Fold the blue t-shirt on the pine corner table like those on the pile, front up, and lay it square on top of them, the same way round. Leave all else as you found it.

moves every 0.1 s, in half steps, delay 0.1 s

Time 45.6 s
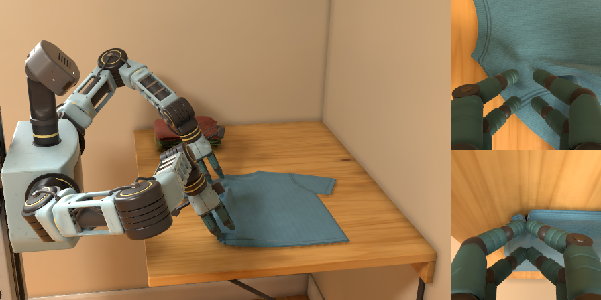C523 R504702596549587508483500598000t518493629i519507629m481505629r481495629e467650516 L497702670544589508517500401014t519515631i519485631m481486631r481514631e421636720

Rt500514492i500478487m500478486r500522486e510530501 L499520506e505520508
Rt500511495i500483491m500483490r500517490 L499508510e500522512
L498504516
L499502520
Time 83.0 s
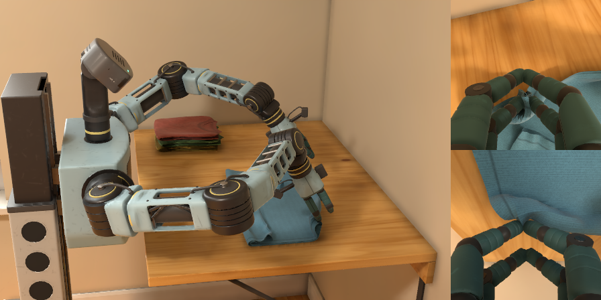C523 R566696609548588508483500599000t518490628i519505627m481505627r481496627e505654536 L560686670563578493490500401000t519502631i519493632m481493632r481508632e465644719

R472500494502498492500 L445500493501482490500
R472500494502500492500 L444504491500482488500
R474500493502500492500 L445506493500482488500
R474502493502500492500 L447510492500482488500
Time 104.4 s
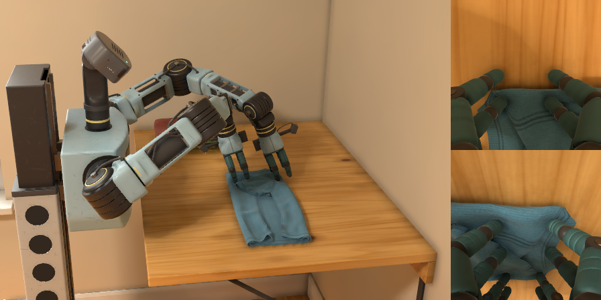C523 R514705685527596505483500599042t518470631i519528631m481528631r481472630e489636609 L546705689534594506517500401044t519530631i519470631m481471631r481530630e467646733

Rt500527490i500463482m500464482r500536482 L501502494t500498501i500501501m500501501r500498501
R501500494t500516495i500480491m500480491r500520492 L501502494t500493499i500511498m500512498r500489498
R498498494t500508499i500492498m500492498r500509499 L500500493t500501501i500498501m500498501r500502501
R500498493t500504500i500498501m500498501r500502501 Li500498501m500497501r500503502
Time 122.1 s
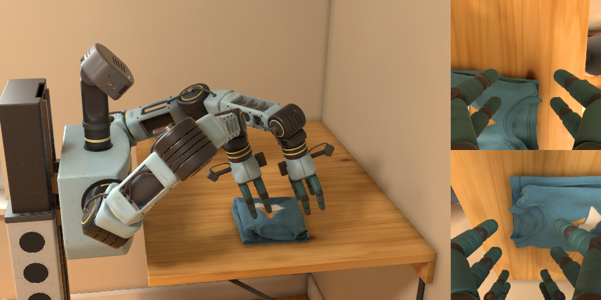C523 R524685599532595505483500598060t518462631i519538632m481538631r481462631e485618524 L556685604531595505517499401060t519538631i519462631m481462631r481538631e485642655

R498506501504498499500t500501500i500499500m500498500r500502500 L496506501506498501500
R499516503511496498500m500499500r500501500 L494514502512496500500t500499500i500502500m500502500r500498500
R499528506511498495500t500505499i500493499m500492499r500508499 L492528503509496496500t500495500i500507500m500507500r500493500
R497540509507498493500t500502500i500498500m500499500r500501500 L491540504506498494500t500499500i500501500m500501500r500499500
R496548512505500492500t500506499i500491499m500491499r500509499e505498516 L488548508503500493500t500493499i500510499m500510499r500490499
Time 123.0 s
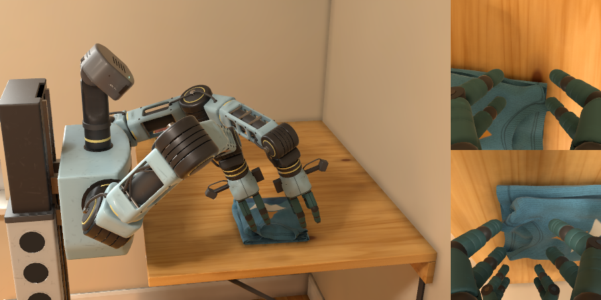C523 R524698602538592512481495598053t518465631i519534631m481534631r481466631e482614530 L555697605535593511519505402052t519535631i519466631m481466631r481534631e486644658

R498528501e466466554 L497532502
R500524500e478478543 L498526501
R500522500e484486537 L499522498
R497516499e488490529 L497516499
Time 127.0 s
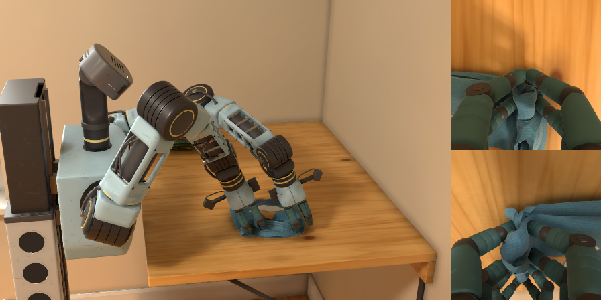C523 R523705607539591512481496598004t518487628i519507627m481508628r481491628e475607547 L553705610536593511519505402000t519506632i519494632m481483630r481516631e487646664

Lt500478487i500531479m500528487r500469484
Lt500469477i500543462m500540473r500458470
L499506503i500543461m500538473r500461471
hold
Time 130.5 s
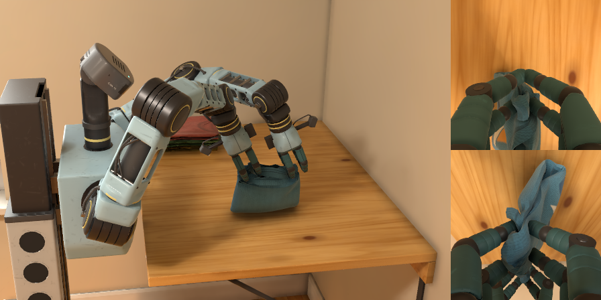C523 R520673624539591512479496598004t518487628i519507627m481508628r481491628e472606548 L550673629536593512520504402000t519503631i519494632m481488628r481508628e478632678

R488454537502492499500 L485454543502492499500
R487454535501490497500 L484454544501490497500
R486454530501490497500 L482454543501490497500
R485454529501488497500 L484454541502488499500
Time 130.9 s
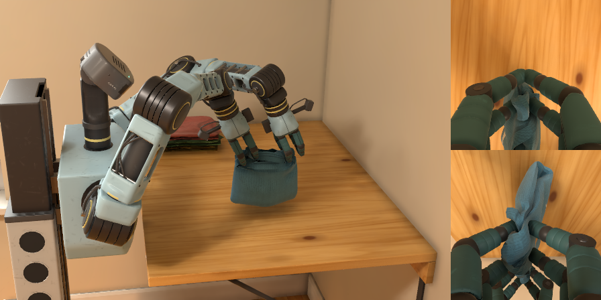C523 R518665631539591514475496597004t519487628i519508627m481508628r481491628e472606551 L548666636536592513525504403000t519503631i519494632m481488628r481508628e475629683

R485456524501488497500 L484454537502488499500
R484456520501488497500 L483456533502486499500
R485458514503486498500 L481458529501486497500
R484458513503486498500 L480460528501486497500
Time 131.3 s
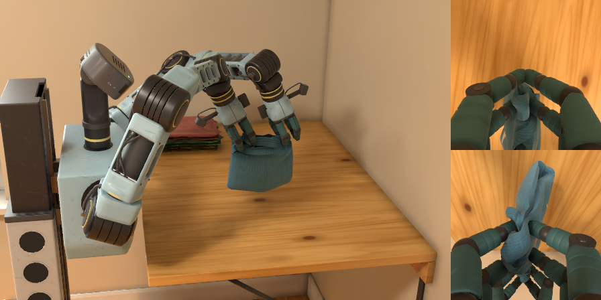C523 R516659635539591516469496595004t519488628i519508627m481508628r481491628e471606553 L546659642536592516531504405000t519503631i519494632m481488628r481508628e472627685

R484462508501484497500 L478462524502486499500
R483462507501484497500i500466474 L478464521502484499500
R483466504501484497500r500534474 L477466520502484499500
R485468503503486498500 L478468517502484496500
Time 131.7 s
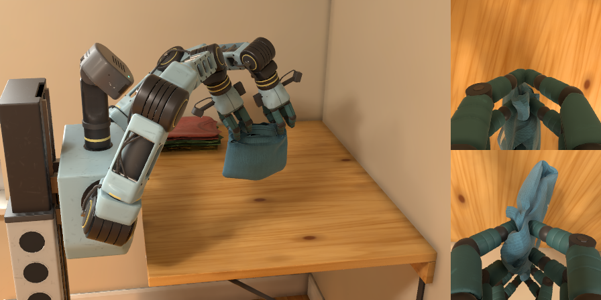C523 R514652637538590521460496592004t519488628i519508628m481508628r481491628e471605552 L542652647536592519539504408000t519503631i519494632m481488628r481508628e469625686

R484472501502486499500 L478472514503486498500
R486476500501488497500 L480476510502488499500
R487480499501488497500 L484480508502490499500
L489486505500492500500e491490494
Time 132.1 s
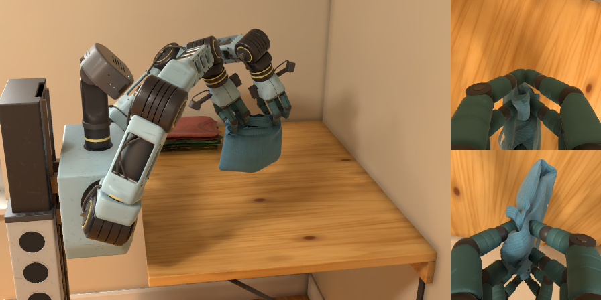C523 R511647637538589525453496588004t519488628i519508628m481509628r481492628e471605550 L539647650535591523547504412000t519503631i519494632m481488628r481508628e467622687

hold
L497496499500498500500
hold
hold
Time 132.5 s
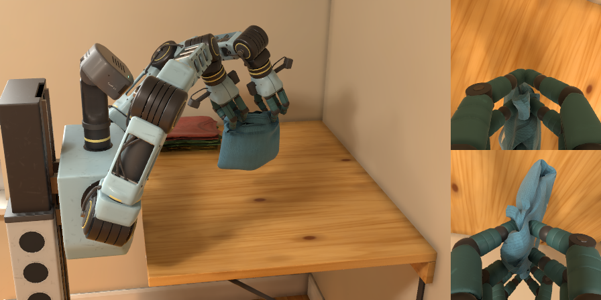C523 R510646637538589526450496586004t519488628i519508628m481509628r481492628e471605549 L538645651534591524550504413000t519503631i519494632m481488628r481508628e466621686

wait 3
L499500498 B500500501
B500504508
B499510520
B499516535
R494498506 B498522548
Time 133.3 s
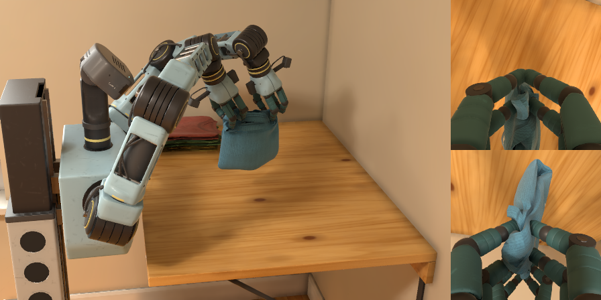C523 R509646643536589528447495584004t519488628i519508628m481509628r481492628e473605556 L536646657533591526553505415000t519503631i519494632m481488628r481508628e460621692

B498527559
B497531567
Rm500465474 B496534573
B496535574
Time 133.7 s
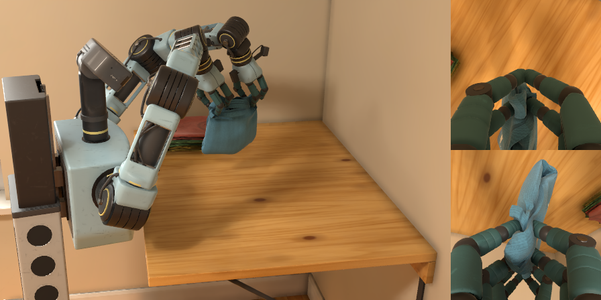C523 R498645667532589533434496575004t519488628i519508628m481509628r481492628e476605573 L522646686529591530565504424000t519503631i519494632m481488628r481508628e444621706

B497533573
Ri500465473m500465473r500534474 B497531568
B497528560
B498523549
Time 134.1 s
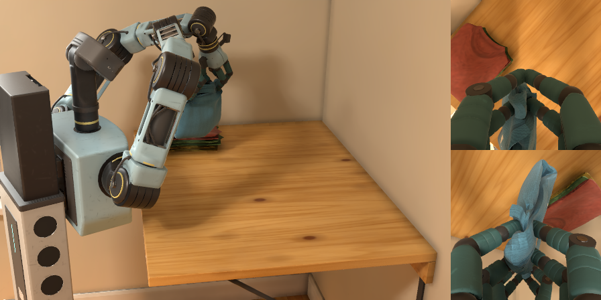C523 R474645700523589539418496558004t519489628i519508628m481508628r481492628e475605605 L493646724521591536581504442000t519503631i519494632m481488628r481508628e410621727

B499516537
B499510522
hold
hold
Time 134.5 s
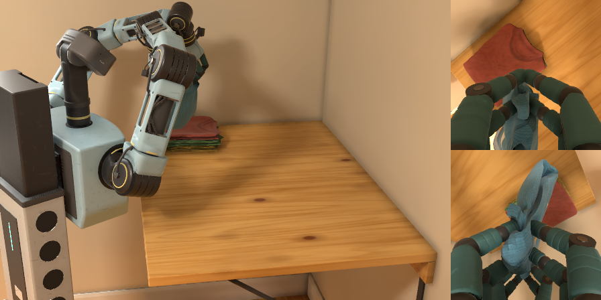C523 R462645711519589541413496550003t519489628i519508628m481508628r481492628e473605614 L480646736518591538586504450000t519503631i519494632m481488628r481508628e400621730

hold
hold
hold
hold
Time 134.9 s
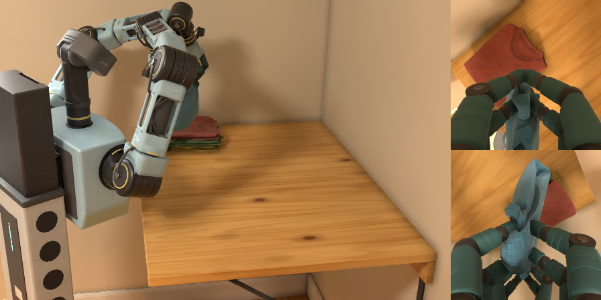C523 R463645710519589541413496550003t519489628i519508628m481509628r481492628e473605614 L480646736518591538586504450000t519503631i519494632m481488628r481508628e400621730

hold
hold
hold
hold
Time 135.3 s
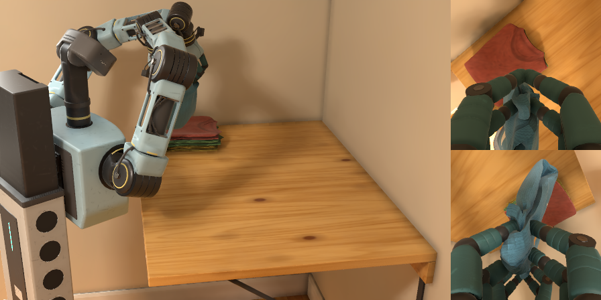C523 R463645710519589541413496550003t519489628i519508628m481508628r481492628e473605614 L480646736518591538586504450000t519503631i519494632m481488628r481508628e400621730

hold
hold
hold
hold
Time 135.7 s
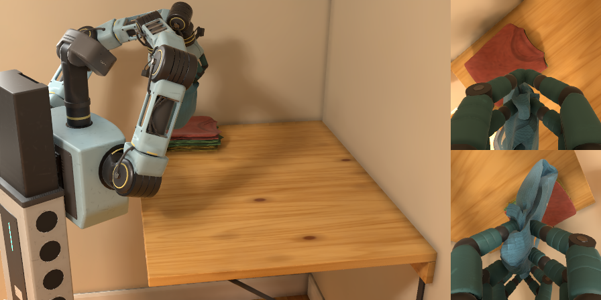C523 R463645710519589541413496550003t519489628i519508628m481508628r481492628e473605614 L480646736518591538586504450000t519503631i519494632m481488628r481508628e400621730

hold
hold
hold
hold
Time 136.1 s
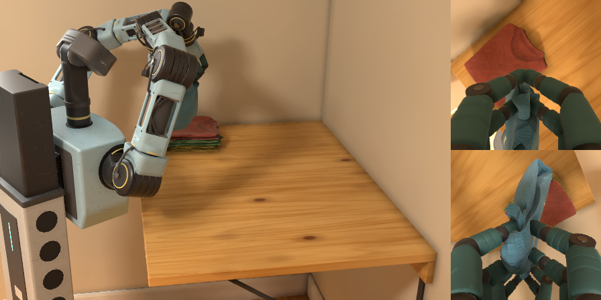C523 R463645710519589541413496550003t519489628i519508628m481508628r481492628e473605614 L480646736518591538586504450000t519503631i519494632m481488628r481508628e400621730

hold
R497498502500496500500 L495498503500496500500
R496498505500494500500 L490498507501494502500
R492500510501490502500 L484500513501490502500
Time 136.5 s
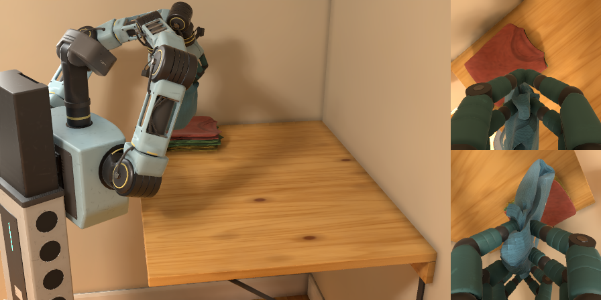C523 R463645711519589541413496550003t519489628i519508628m481509628r481492628e473605615 L480646736518591538587504450000t519503631i519494632m481488628r481508628e400621730

R489500512503488501500 L480500518503488501500
R487498516502486499500 L477500523502486499500
R486498519502486499500 L473498528502484499500
R485500522502482499500 L468498531502482499500
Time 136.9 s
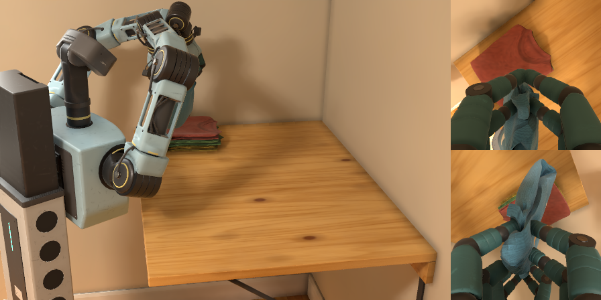C523 R461645713516589543410495543003t519489628i519508628m481509628r481492628e474606617 L476646740515590540590505457000t519503631i519494632m481488629r481508628e397621732

R485500524502480499500 L464498533502480499500
R483500525504478499500 L461500535502480499500
R483500528504478499500 L459500536503478501500
R481500529504476499500 L459500539504476499500e472494504
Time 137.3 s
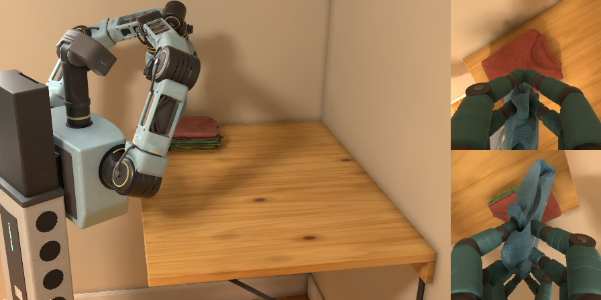C523 R459646717512588545406496534003t519489628i519508628m481509628r481492628e474607620 L471646745511590542594504466000t519503631i519494632m481488629r481508628e394622734

R481502529502474499500 L456500538504474499500e470488498
R481500529504474499500 L456500538504474499500e470490498
R479500530504474499500 L453500538504472499500e473496503
R480502532504472499500 L453502538504472499500
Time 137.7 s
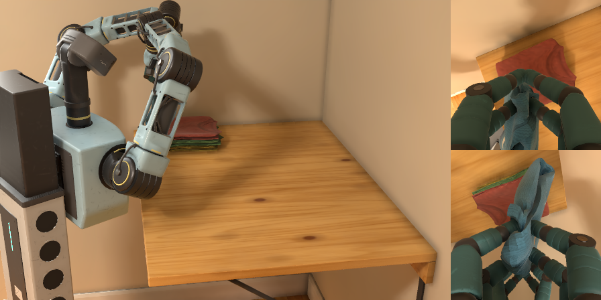C523 R455646723506588548402496520003t519489628i519508628m481509628r481492627e475610625 L464646753505589545598504480000t519503631i519494632m481488629r481507628e388620734

R483502533504472499500 L452502536504472499500
R483504533507470500500 L452504536506470501500
R483506533507470500500 L451504535506470501500
R483508533507470500500 L451506532506470501500
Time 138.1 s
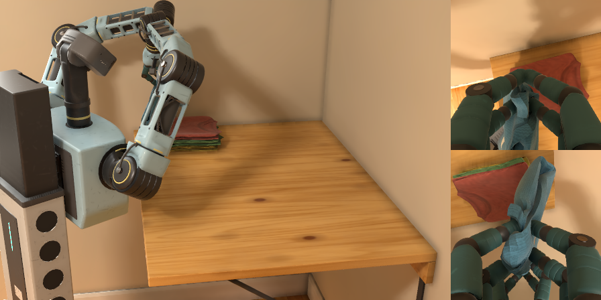C523 R452646729498586550400496503003t519489628i519508628m481509628r481492627e476613630 L455647760498588547600504497000t519503631i519494632m481488629r481507628e383621736

R484510530507470500500 L453510531507470500500
R486512526507474500500 L458512527506472501500
R488514522506478501500 L464516521506476501500m500537473
R489516517504482502500 L471516514504482502500
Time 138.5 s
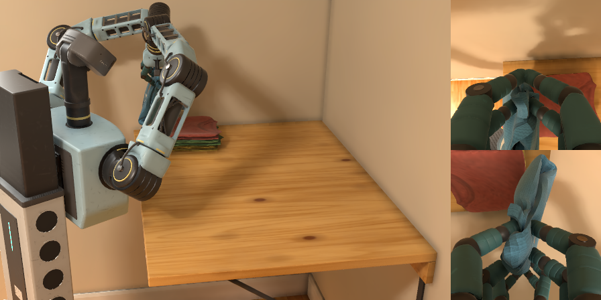C523 R449649736488584552401496484003t519489627i519508628m481509628r481492627e478618636 L446649766488586549599504516000t519503631i519494632m481488629r481507628e379622738

R492520513503486501500 L478518510503488501500
R493522507502490499500 L484522505500490500500
R495526503500492500500t499523487 L488526503
R497524499 L491524501500494500500
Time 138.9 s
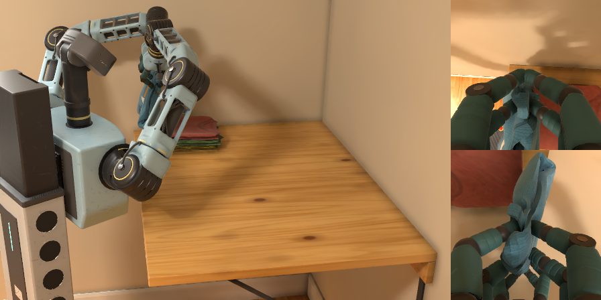C523 R447652738484584552403496477003t519489627i519508628m481509628r481492627e479620638 L443652769485586549597504523000t519503631i519494632m481488629r481507628e377624739

R500520500 L496520501
hold
R501504497 L499504498
hold
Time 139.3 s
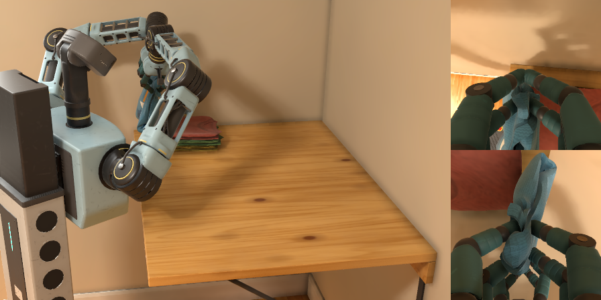C523 R447656739483584552403495475003t519489627i519509628m481509628r481492627e480621638 L442656769484586549597504525000t519503631i519494632m481488629r481507628e376625741

hold
hold
hold
hold
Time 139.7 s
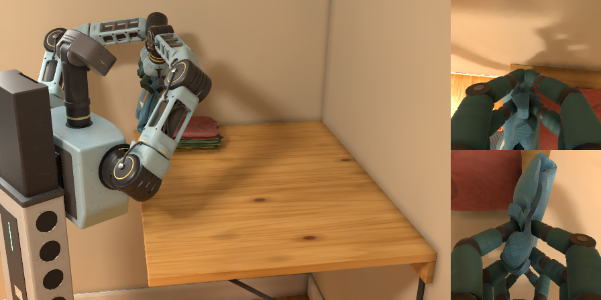C523 R447656739483584552403495475003t519489627i519509628m481509628r481492627e480621638 L441656769484586549597504525000t519503631i519494632m481488629r481507628e376625741

R499498496502498499500 L499498496
hold
L501498494
hold
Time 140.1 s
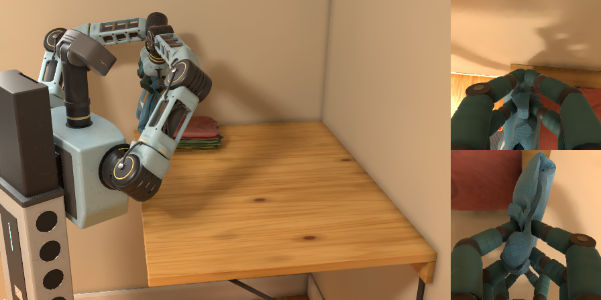C523 R447656739483584552403496474003t519489627i519509628m481509628r481492627e480621638 L441656769484586549597504525000t519503631i519494632m481488629r481507628e376625741

L499498496
hold
hold
hold
R505500497 L506500498
